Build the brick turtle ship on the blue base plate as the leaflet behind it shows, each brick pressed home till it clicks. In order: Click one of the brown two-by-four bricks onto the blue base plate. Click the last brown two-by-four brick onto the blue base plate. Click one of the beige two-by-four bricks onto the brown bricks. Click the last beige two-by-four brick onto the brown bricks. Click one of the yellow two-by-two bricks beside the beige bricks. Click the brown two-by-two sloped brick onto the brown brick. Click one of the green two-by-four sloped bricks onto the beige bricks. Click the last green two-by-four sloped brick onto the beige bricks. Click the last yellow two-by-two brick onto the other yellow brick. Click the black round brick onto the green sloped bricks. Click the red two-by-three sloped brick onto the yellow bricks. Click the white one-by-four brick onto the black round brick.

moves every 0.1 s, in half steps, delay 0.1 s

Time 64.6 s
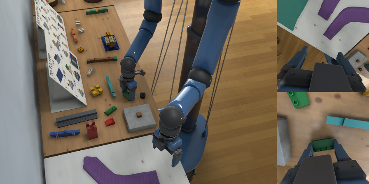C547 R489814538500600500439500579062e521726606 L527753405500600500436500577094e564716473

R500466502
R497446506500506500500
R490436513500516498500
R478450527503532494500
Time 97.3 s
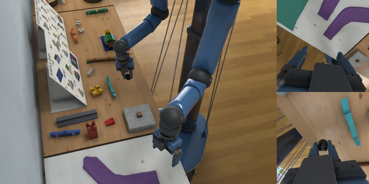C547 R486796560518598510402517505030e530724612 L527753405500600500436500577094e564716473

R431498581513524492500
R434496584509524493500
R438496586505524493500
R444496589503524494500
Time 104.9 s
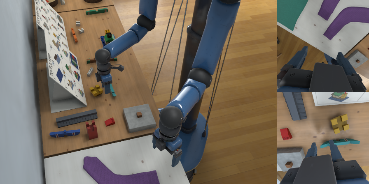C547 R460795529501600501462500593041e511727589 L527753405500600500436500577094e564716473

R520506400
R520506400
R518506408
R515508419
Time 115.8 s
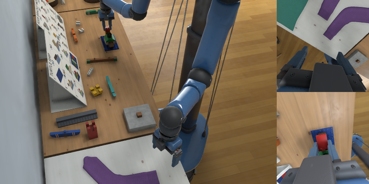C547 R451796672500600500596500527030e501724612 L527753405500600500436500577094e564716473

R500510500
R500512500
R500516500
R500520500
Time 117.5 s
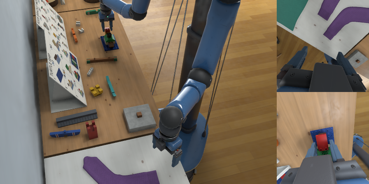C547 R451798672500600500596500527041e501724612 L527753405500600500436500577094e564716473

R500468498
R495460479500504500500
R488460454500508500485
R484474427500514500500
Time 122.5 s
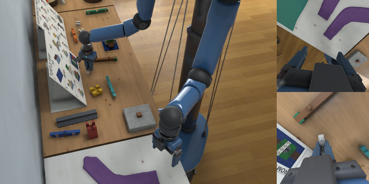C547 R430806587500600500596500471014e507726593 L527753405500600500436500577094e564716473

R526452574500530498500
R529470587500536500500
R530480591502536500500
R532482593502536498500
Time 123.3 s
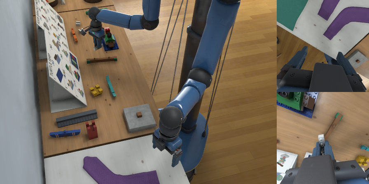C547 R442791621500600499572499430014e517727594 L527753405500600500436500577094e564716473

R532484593502536498500
R532490593502538500500
R530496593502536500500
R529502587500534498500
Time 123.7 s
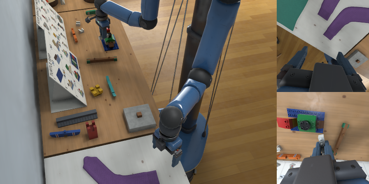C547 R449787641500600500549500413014e514727595 L527753405500600500436500577094e564716473

R526508576500530498500
R519516553502520500500
R510518530502512500500
R504512515
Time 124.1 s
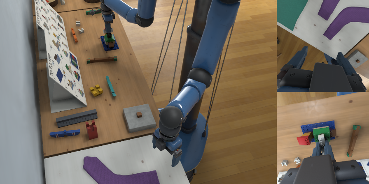C547 R454789657500600500530500405014e510727600 L527753406500600500436500577094e564716473

R501504504500502500500
hold
hold
hold
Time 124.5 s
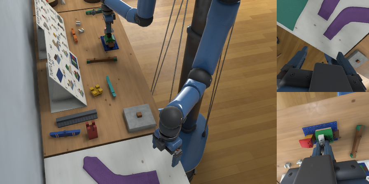C547 R455791659500600500527500404014e509726601 L527753405500600500436500577094e564716473

hold
R500500500
R498502500
R498504502
R500506502
R500506500
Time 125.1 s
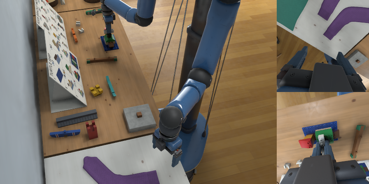C547 R455791659500600500527500404014e509726601 L527753405500600500436500577094e564716473

R500506500
R500508500
R500510500
R500512500
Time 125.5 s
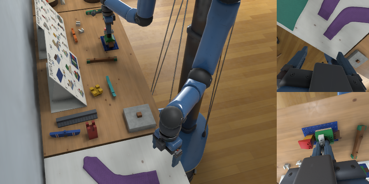C547 R454793659500600500527500404014e509726601 L527753405500600500436500577094e564716473

R500512500
hold
hold
R500506500
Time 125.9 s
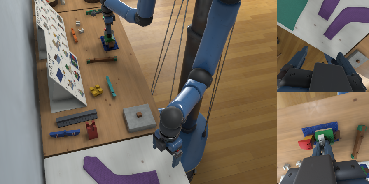C547 R454793659500600500527500404014e508726601 L527753405500600500436500577094e564716473

R502500500500500500511
hold
hold
hold
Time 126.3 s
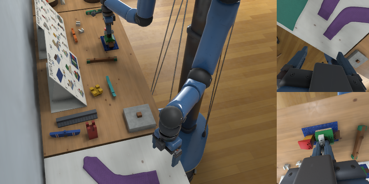C547 R455793659500600500527500404014e509726601 L527753406500600500436500577094e564716473

hold
hold
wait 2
R500484500
R500466500
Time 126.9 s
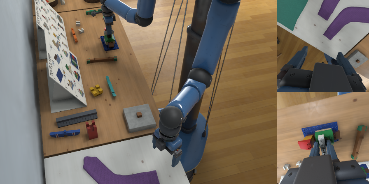C547 R455793659500600500527500404025e509726601 L527753405500600500436500577094e564716473

R494446499
R486430496500500498540
R473426492500500498540
R465432491500500500540
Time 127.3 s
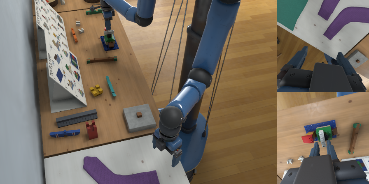C547 R453782659501600500527500404025e508726601 L527753405500600500436500577094e564716473

R469448494500500500540
R478466495498500500540
R488484496498500500540
R498496500500500500536
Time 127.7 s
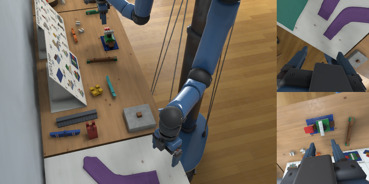C547 R447770657501600500527500404058e504726604 L527753405500600500436500577094e564716473

hold
hold
hold
hold
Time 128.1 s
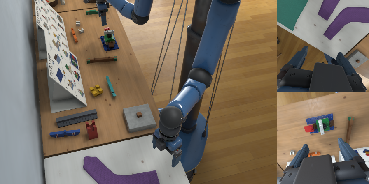C547 R446769657501600500527500404094e504726604 L527753405500600500436500577094e564716473

hold
hold
hold
hold
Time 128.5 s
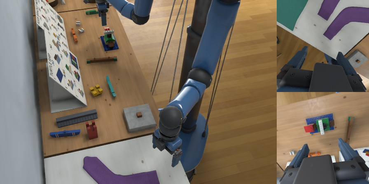C547 R446769657501600500527500404094e504726604 L527753405500600500436500577094e564716473

hold
hold
hold
hold
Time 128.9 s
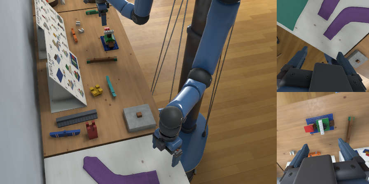C547 R446769657501600500527500404094e504726604 L527753405500600500436500577094e564716473

done
